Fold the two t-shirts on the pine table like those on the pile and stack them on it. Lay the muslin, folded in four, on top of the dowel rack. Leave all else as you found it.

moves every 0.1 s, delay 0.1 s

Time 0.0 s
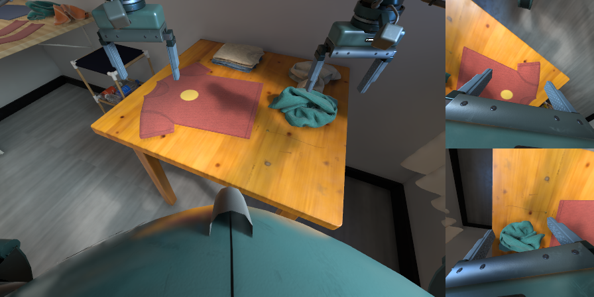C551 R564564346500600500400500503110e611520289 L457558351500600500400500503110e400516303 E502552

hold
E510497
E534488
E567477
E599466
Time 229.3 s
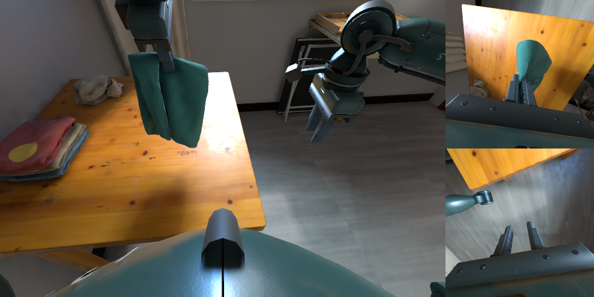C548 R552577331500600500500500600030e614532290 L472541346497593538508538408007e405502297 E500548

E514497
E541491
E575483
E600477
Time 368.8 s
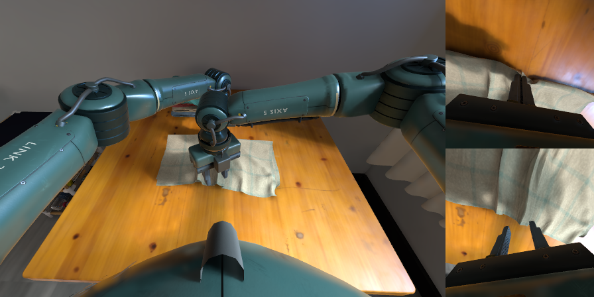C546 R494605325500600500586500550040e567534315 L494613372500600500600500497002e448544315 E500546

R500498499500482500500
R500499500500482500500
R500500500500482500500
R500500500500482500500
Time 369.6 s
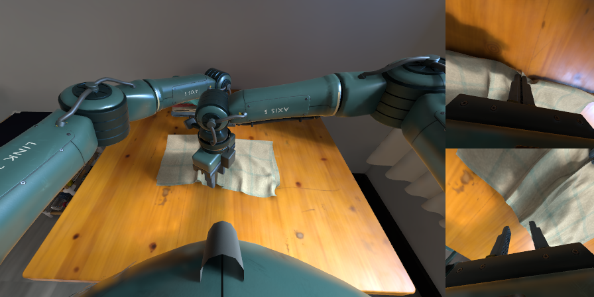C546 R494604325500600500548500588040e567534315 L494613372500600500600500497002e448544315 E500546

R500501500500482500500
R500501500500482500500
R500500500500482500500
R500500500500482500500
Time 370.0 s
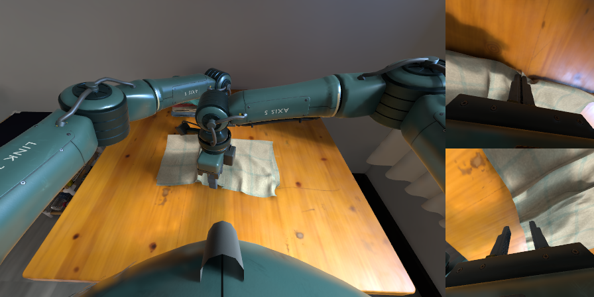C546 R494605325500600500522500597040e567535315 L494613372500600500600500497002e448544315 E500546

R500501500500484500500
R500501500500490500500
hold
R500500500
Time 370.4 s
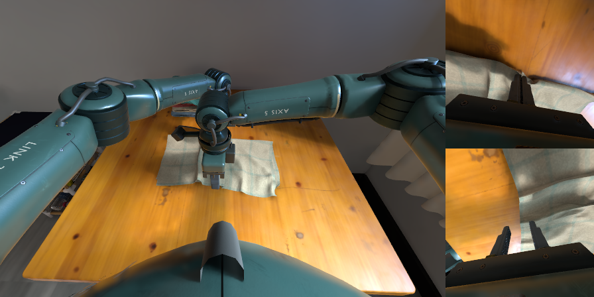C546 R494605324500600500503500600040e567535315 L494613372500600500600500497002e448544315 E500546

hold
R500501501
R500505504
R501510507
R501512507
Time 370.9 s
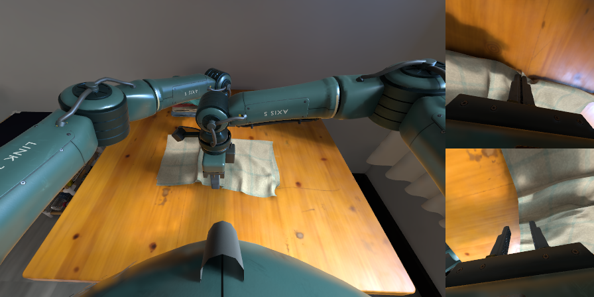C546 R494606325500600500503500600040e567536315 L494613372500600500600500497002e448544315 E500546

R501512506
R500511504
R500509502
R500508501
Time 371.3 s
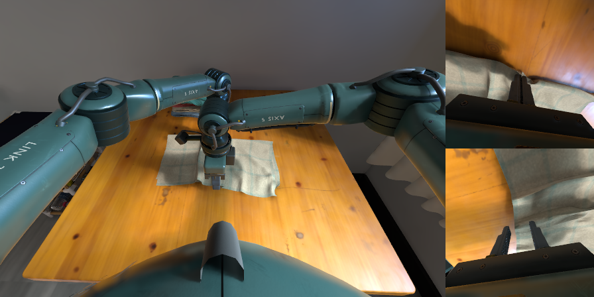C546 R495611327500600500503500600040e567538315 L494613372500600500600500497002e448544315 E500546

R500509501
R500509501
R500508501
R500505501
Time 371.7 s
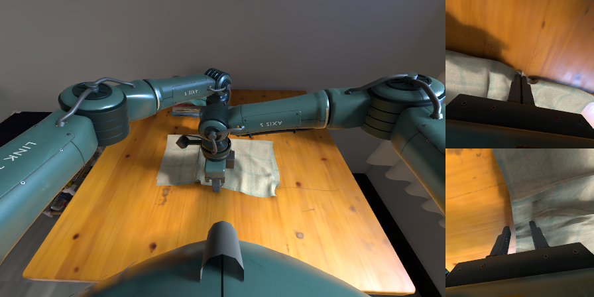C546 R495614328500600500503500600040e566540315 L494613372500600500600500497002e448544315 E500546

hold
hold
R500503502499500500494
R500503503
R501503503500500500494
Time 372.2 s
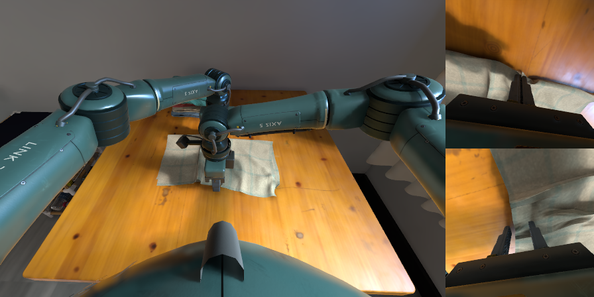C546 R495615329500600500503500600034e566541315 L494613372500600500600500497002e448544315 E500546

R501503502500500500494
R501503503499500500494
R500503503499500499494
R500503503499500499494
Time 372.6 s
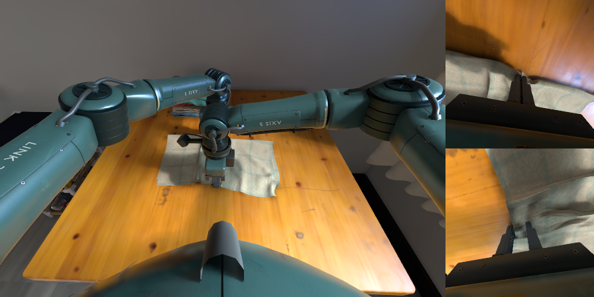C546 R495615330500600501503499600022e566541315 L494613372500600500600500497002e448544315 E500546

R501503502499500500494
R501503502499500500494
R500503502500500500494
R500503503
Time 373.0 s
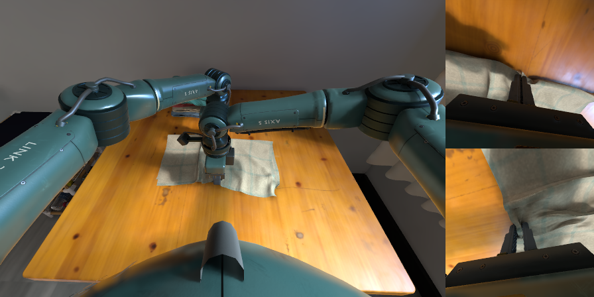C546 R495615331500600500503500600011e566541315 L494613372500600500600500497002e448544315 E500546

R501503504499500500496
hold
hold
hold
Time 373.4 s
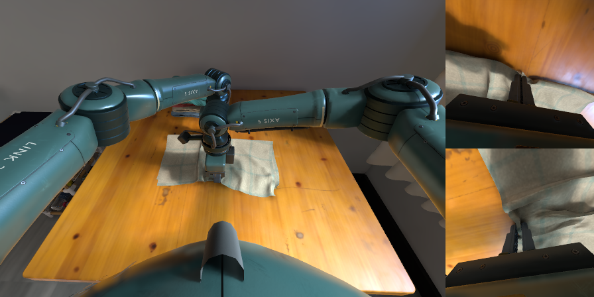C546 R495614332500600500503500600009e566541315 L494613372500600500600500497002e448544315 E500546

R500503500500500500497
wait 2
R501497500 L500497500
R501490499 L500491500
R500485498500500500497 L500486500
R500484498 L501484500
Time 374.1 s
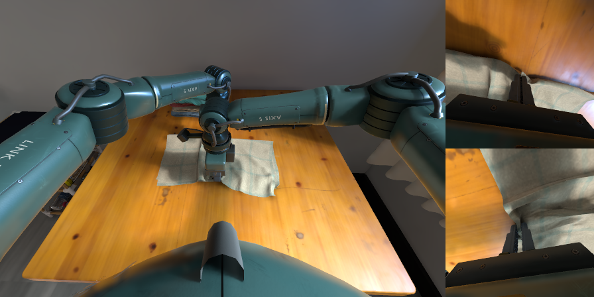C546 R495612331500600500503500600008e566540315 L494611372500600500600500497002e448543314 E500546

R500484499 L500485500
R500484499e500489500 L500486500
R500485499e500488499 L499486500
R500485498 L500486500e500491500
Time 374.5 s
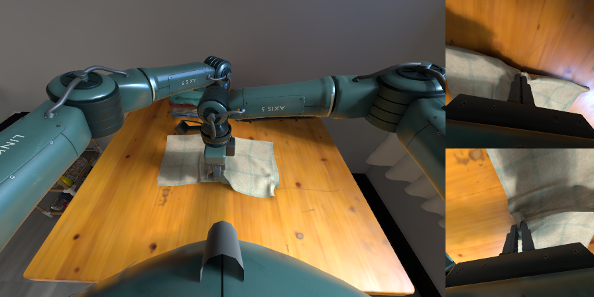C546 R495605331500600500503500600008e567537315 L494605372501600500600499497002e447540315 E500546

R500485498 L500487500e500490500
R500484499 L500485501e500491500
R500492499 L500493499
L500497500
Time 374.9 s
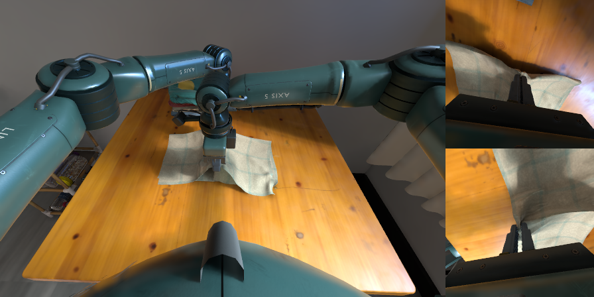C546 R495598330500600500504500600008e567531314 L494598372501600500600499497002e446536315 E500546

hold
hold
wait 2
R500499498 L500496500
R499498497 L500492500
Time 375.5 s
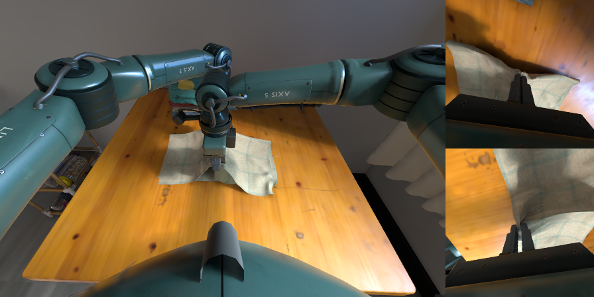C546 R495598330500600500504500600008e567531314 L494598372501600500600499497002e446535315 E500546

R498497496 L499489500
R498498496 L499490500
R498498496 L500490500
R499498496 L501490501
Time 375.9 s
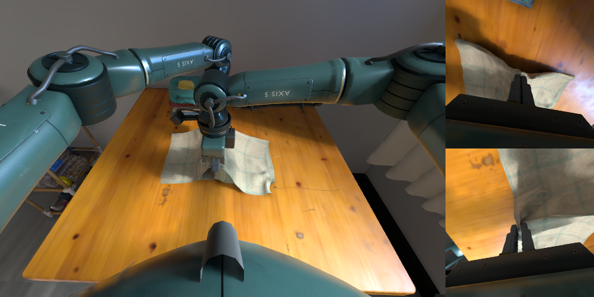C546 R494597329500600500504500600009e567530314 L494594372500600500600500497002e446533315 E500546

R499498496
L500497502
hold
hold
R500502497499499500531
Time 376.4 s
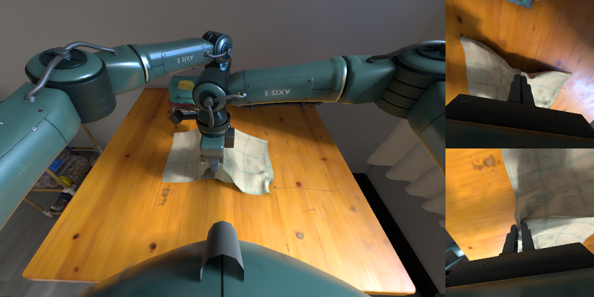C546 R494596329500600501504499600009e567530314 L494592372500600499600500497002e446532315 E500546

hold
hold
hold
hold
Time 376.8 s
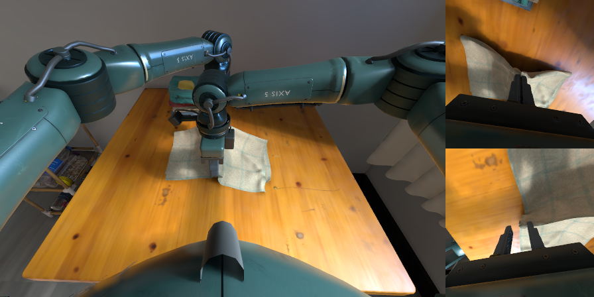C546 R494597328500600500503500600039e567530314 L494592372501600500600499497002e446532315 E500546

hold
hold
hold
R500494498
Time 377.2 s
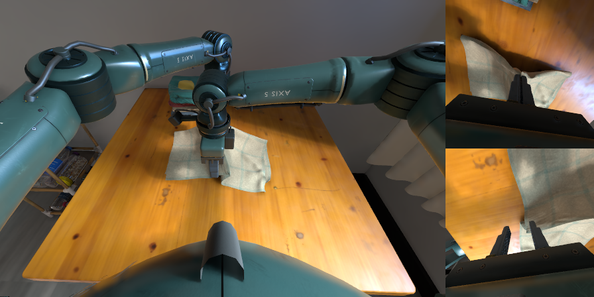C546 R494597328500600500503500600040e567530314 L494592372501600500600499497002e446532315 E500546

R500488497
R500487497500503500500
R500490497500507500500
R499493497500512500500
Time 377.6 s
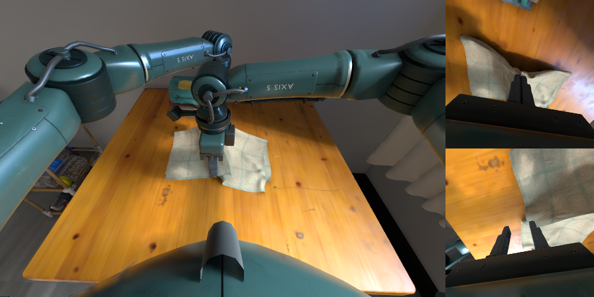C546 R494592327500600500506500600040e567528314 L494592372501600500600499497002e446532315 E500546

R499495498500516500500
R500497499500518500500
R500497500500518500500
R500498499500518500500
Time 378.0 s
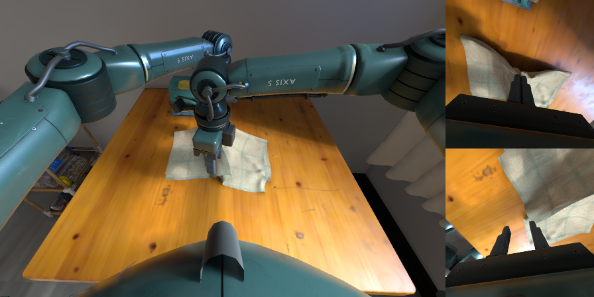C546 R494590326500600500530500595040e567526314 L494592372501600500600499497002e446532315 E500546

R500497499500518500500
R500497499500518500500
R500497500499519500500
R499498499499518500500
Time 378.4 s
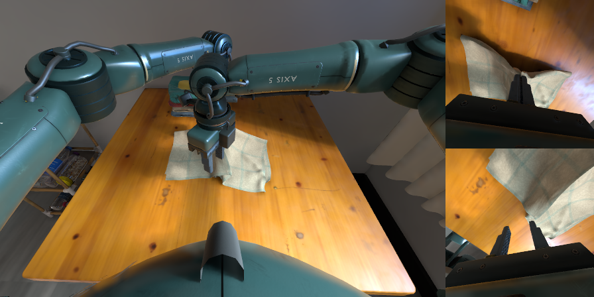C546 R494589326500600500555500584040e567525313 L494592372501600500600499497002e446532315 E500546

R499498499500518500500
R500498499500518500500
R500499500500518500500
R500500500500518500500
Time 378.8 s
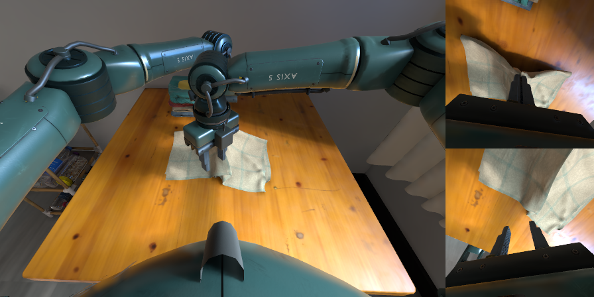C546 R493588325500600500575500566040e567524313 L494592372501600500600499497002e446532315 E500546

R500501500500518500500
R500501500500518500500
R500501500500518500500
R499501500500518500500
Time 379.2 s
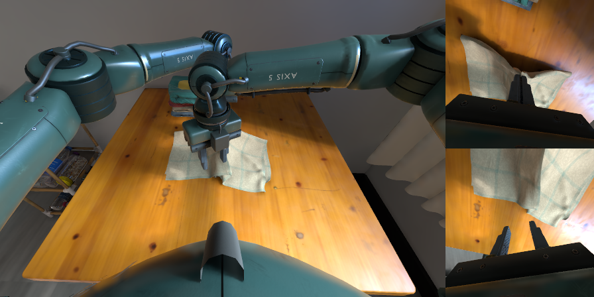C546 R493589325500600500590500543040e567523313 L494592372501600500600499497002e446532315 E500546

R499501500500518500500
R500500500500518500500
R500500500500518500500
R500501500500518500500
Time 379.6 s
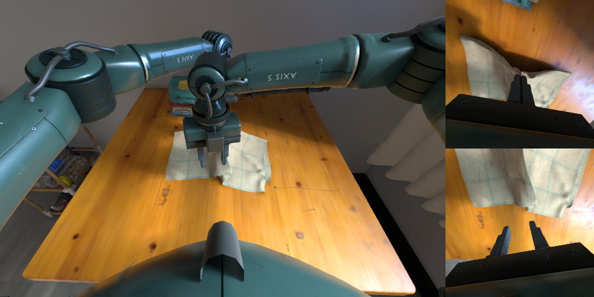C546 R493589325500600500599500517040e567523313 L494592372501600500600499497002e446532315 E500546

R500501500500517500500
R500501500500511500500
hold
R500500500
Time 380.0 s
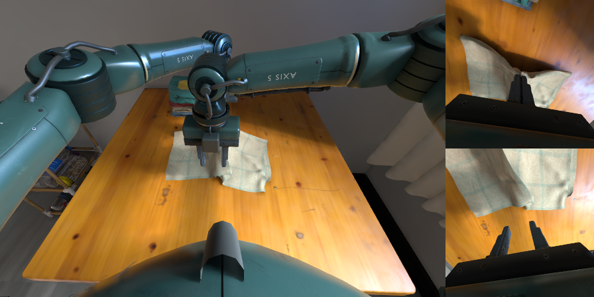C546 R493589325500600500600500497040e566522313 L494592372501600500600499497002e446532315 E500546

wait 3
R510496499500495502500 L499487496
R520492497501491504500 L499474493
R524490496502490505500 L499468492
R523490497502490505500 L499470492
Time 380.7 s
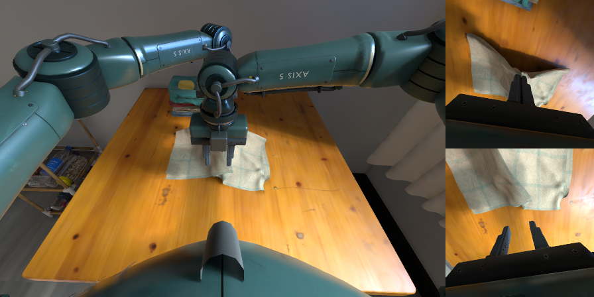C546 R497587325497600501600503503040e572522312 L494586371501600500600499497002e444529314 E500546

R523491498502490505500 L499470492
R523491498502489505500 L499470491500501501500
R522491498503489506500 L498472491
R520493500504489507500 L497474492501502500500
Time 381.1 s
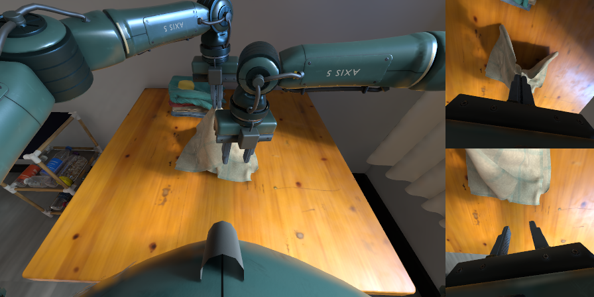C546 R507583324489599503598510519040e587522307 L494573367500600500600500496002e441521313 E500546

R520495501506489508500 L497476492501503500500
R519496502507489509500 L497477491501504500500
R519496502506489510500 L497478491501504500500
R519496503506488510500e530508475 L497478491502504500500
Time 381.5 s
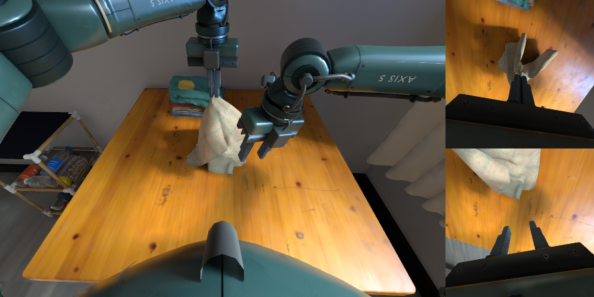C546 R516581324476597508591520536040e602525299 L493562364500600502600500492002e438515312 E500546

R519496503507488510500e529509473 L497477491502504500500
R519496503507488509500 L497477490501505500500
R519496503507488509500 L497477491501505500500
R518496502506488510500 L496477491502504500500
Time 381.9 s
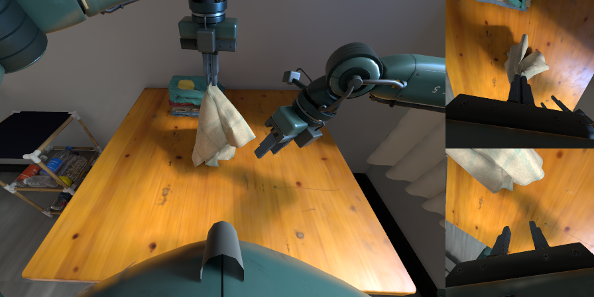C546 R524579325460591512579528554040e615529288 L491552359500600504599500486002e434510309 E500546

R517496502507489510500 L496478491502504501500
R516496504507489510500 L495480492501506501500
R514495505508490510500 L495482493501510501500
R512495505509492510500 L494483493502514501500
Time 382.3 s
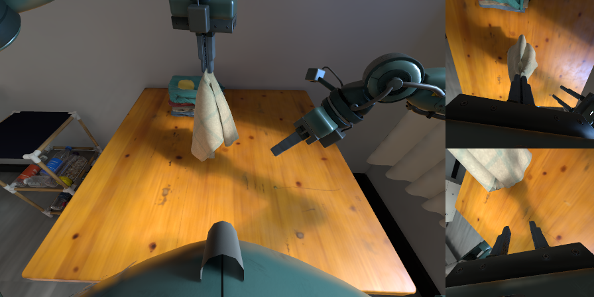C546 R532577326445582512564533569040e623535276 L490543356500600507598501479002e432505307 E500546

R510495505510494511500 L493484493503516501500
R509495506510494511500 L492485494503517501500
R508495506510494511500 L492486495502516501500
R508495506510494511500 L493486495502516501500
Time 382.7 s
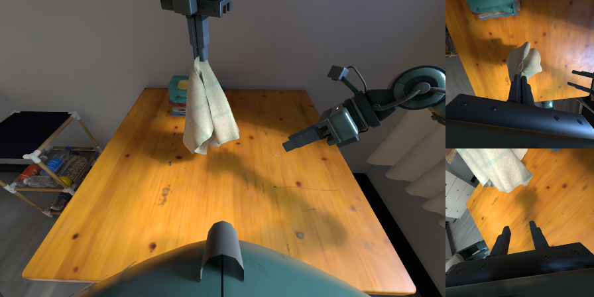C546 R536575329431570517551531580040e628538267 L487536353501599511590504457002e428502305 E500546

R509495506510494511500 L493485494503517501500
R509494506510494511500 L492486494503517501500
R508495506510493510500 L492486495502516501500e490493493
R507495506511494510500 L493487495502516501500
